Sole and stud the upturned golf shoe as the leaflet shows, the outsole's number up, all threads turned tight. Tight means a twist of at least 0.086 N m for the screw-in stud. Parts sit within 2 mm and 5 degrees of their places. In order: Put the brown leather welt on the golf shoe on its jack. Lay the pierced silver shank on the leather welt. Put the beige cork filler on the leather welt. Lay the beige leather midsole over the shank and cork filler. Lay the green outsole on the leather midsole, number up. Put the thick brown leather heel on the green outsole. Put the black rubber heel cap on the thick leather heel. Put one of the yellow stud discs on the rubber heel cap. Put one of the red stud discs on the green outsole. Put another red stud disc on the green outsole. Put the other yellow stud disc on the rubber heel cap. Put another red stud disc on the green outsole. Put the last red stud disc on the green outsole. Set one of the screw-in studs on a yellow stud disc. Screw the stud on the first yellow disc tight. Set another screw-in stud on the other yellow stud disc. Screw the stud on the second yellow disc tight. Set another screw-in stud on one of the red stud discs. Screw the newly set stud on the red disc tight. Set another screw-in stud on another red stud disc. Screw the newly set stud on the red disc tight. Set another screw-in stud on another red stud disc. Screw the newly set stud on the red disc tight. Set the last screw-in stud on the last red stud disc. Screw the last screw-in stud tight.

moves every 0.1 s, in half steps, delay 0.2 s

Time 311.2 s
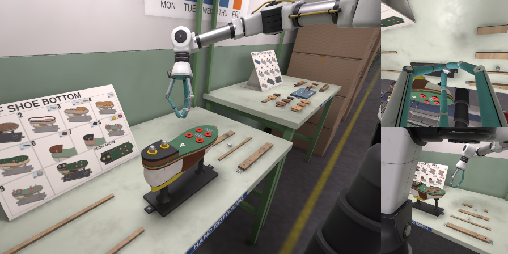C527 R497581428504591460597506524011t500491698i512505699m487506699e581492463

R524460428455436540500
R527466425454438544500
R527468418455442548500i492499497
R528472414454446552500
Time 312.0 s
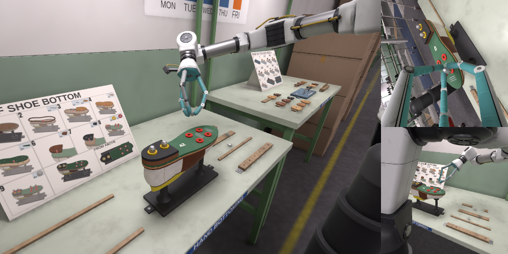C527 R507565399509561421535572560011t500492698i512505699m487506699e589508464

R532534403466472546500m509498497
R522552432478484529500e507558479
R512556462
R504540487
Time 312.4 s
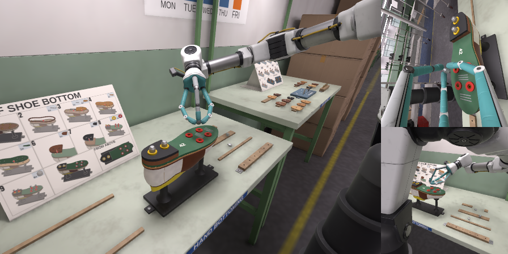C527 R512566383510546412502588547011t500492698i512505699m487506699e592518462

R502520494497500501500
hold
R501498496500500500500
Rm508499498
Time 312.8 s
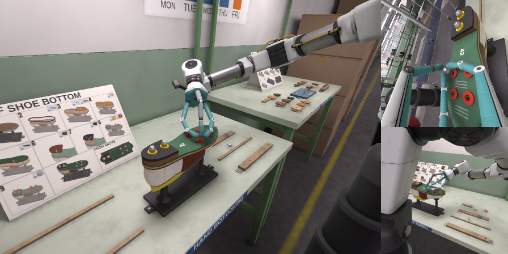C527 R513573378510542410495591542010t500492698i512505699m487506699e592523460

hold
R501500498i493498498
R501504498t500501499
R501508498i494499499m507499498
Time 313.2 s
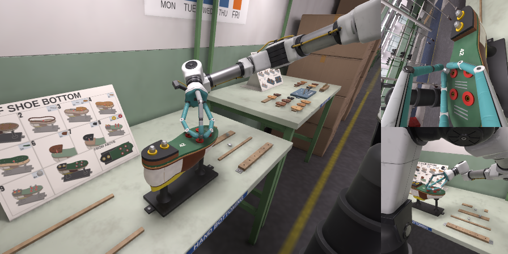C527 R513573378510542410495591542011t500492698i512505699m487506699e592523460

R501510496t500500499
R501508496t500500501m506499498
R501506496i494499498
R501506498i494498498m505498498
